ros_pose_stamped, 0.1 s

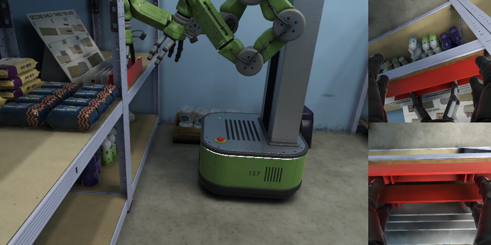R 557 74 541, -1 0 -100, -2 100 0, 126, tips 18 -74 147, 18 74 147, -18 68 147, -18 -64 148. L 389 123 591, 41 -10 -91, 40 91 8, 126, tips 18 74 147, 18 -74 147, -18 -74 147, -18 74 147. Base. Camera 229 1294 817, 6 -92 -39, -100 -8 3
right_pose: {position: {x: 0.5568, y: 0.0743, z: 0.5414}, orientation: {x: 0.010, y: -1.000, z: 0.000, w: 0.003}}
right_gripper: {position: 0.1261}
right_thumb: {thumb_x: 0.0185, thumb_y: -0.0735, thumb_z: 0.1469}
right_index: {index_x: 0.0184, index_y: 0.0742, index_z: 0.1466}
right_middle: {middle_x: -0.0184, middle_y: 0.0675, middle_z: 0.1472}
right_ring: {ring_x: -0.0184, ring_y: -0.0644, ring_z: 0.1476}
left_pose: {position: {x: 0.3885, y: 0.1234, z: 0.5911}, orientation: {x: 0.209, y: 0.954, z: -0.003, w: 0.214}}
left_gripper: {position: 0.1261}
left_thumb: {thumb_x: 0.0184, thumb_y: 0.0740, thumb_z: 0.1465}
left_index: {index_x: 0.0184, index_y: -0.0741, index_z: 0.1467}
left_middle: {middle_x: -0.0184, middle_y: -0.0740, middle_z: 0.1469}
left_ring: {ring_x: -0.0184, ring_y: 0.0735, ring_z: 0.1471}
base: {forward: 0.0000, left: 0.0000, turn_left: 0.000}

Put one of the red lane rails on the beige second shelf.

right_pose: {position: {x: 0.5568, y: 0.0741, z: 0.5525}, orientation: {x: 0.010, y: -1.000, z: -0.001, w: 0.002}}
right_thumb: {thumb_x: 0.0185, thumb_y: -0.0741, thumb_z: 0.1469}
right_index: {index_x: 0.0184, index_y: 0.0741, index_z: 0.1467}
right_middle: {middle_x: -0.0184, middle_y: 0.0603, middle_z: 0.1487}
right_ring: {ring_x: -0.0184, ring_y: -0.0550, ring_z: 0.1496}
left_pose: {position: {x: 0.3886, y: 0.1234, z: 0.5910}, orientation: {x: 0.209, y: 0.954, z: -0.003, w: 0.214}}
left_index: {index_x: 0.0184, index_y: -0.0738, index_z: 0.1468}
left_middle: {middle_x: -0.0184, middle_y: -0.0734, middle_z: 0.1469}
left_ring: {ring_x: -0.0184, ring_y: 0.0744, ring_z: 0.1472}
